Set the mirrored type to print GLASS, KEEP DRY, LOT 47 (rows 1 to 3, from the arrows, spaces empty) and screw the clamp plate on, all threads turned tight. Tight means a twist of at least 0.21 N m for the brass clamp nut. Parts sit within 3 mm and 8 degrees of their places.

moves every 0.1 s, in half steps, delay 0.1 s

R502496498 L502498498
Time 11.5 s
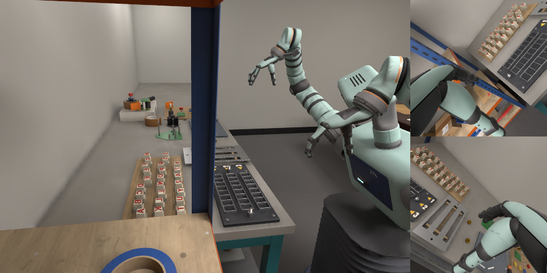C522 R562538497500600500400500495080t513490603i518589604m503590605e619547537 L576559373500600500600500505081t513510603i518411604m503410605e611541305

B503498501
B511492504
B523484508
B533477511
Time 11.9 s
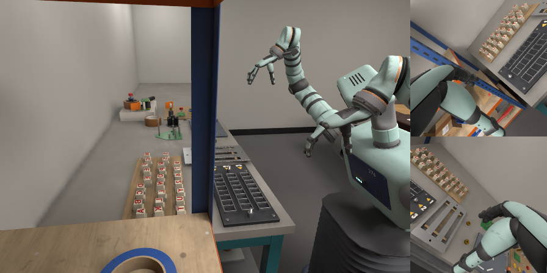C522 R559537497500600500400500494080t513490603i518589604m503590605e616547538 L575558374499600500600500506081t513510603i518411604m503410605e610541306

L492500508 B541471514
B547468516
B550466517
B550465517
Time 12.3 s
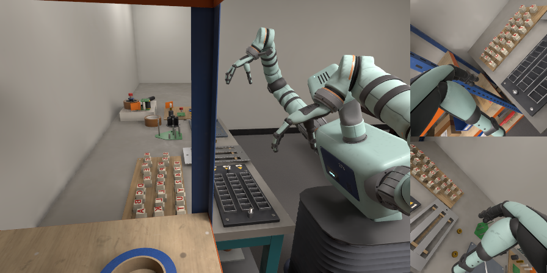C522 R535538504500600500401500490080t513490603i518589604m503590605e593547546 L556559382500600500600500510081t513510603i518411604m503410605e596541314

B548467516
B543471514
B535476511
B525483508
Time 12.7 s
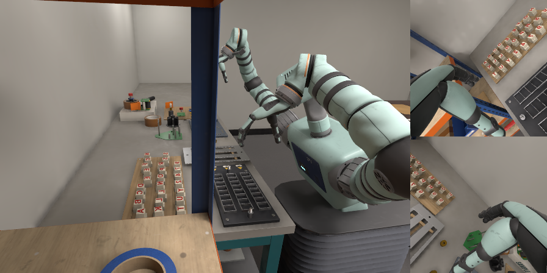C522 R510538510501600500401501485080t513490603i518589604m503590605e566547554 L536559389501600500599500515081t513510603i518411604m503410605e580541323

B514490505
hold
hold
hold
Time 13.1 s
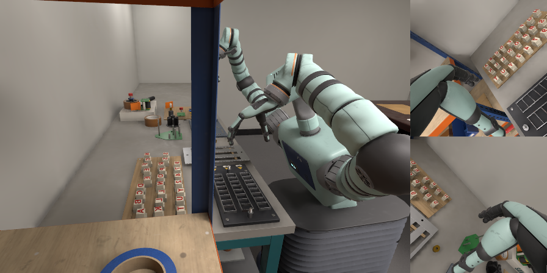C522 R504538511500600500401500484080t513490603i518589604m503590605e556547557 L532558390500600500599500516081t513510603i518411604m503410605e575541326

hold
hold
hold
hold
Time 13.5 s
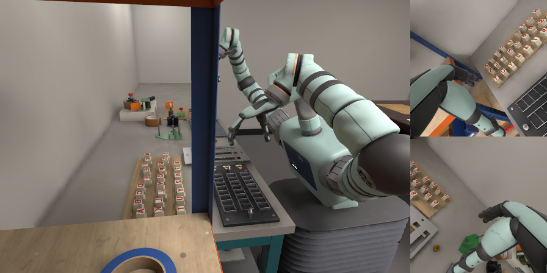C522 R504538511500600500401500484080t513490603i518589604m503590605e556547557 L532559390500600500599500516081t513510603i518411604m503410605e574541326

hold
R502498498 L502498498
Re502496502 L500500500e497500497
R500500500e509488506 L500502500e501492496
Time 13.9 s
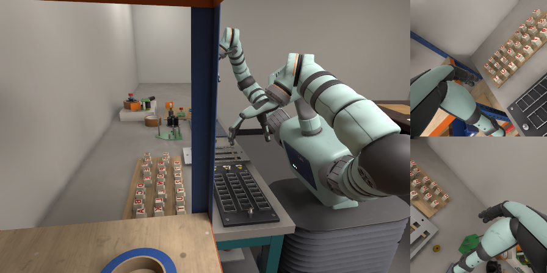C522 R504538511500600500401500484080t513490603i518589604m503590605e556547557 L532559390500600500599500516081t513510603i518411604m503410605e574541326

Re516482510 Le505486495
Re520476511 Le505482495
Re524470514 Le508478494
Re527464515 Le508474494
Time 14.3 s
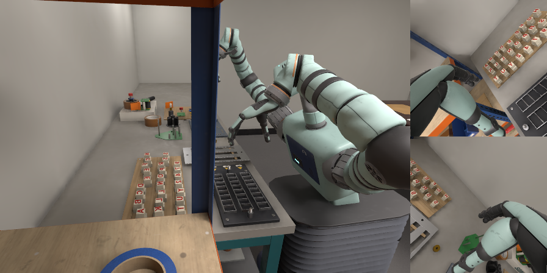C522 R504538511500600500401500484080t513490603i518589604m503590605e560544559 L532559390500600500599500516081t513510603i518411604m503410605e576537325

Re530462513 Le508474494
R502500498e528460511 Le509474496
Re524462510 Le507474495
R502498498e522462509 L502496498e507476497
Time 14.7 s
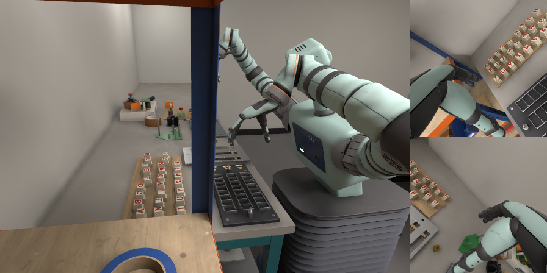C522 R504538511500600500401500484080t513490603i518589604m503590605e566536562 L532559390500600500599500516081t513510603i518411604m503410605e579531324

R502496498e519466506 Le507478497
Re514474503 Le504484499
R502494500e508480502 L502496498e502490500
Re504488501 Le500494500
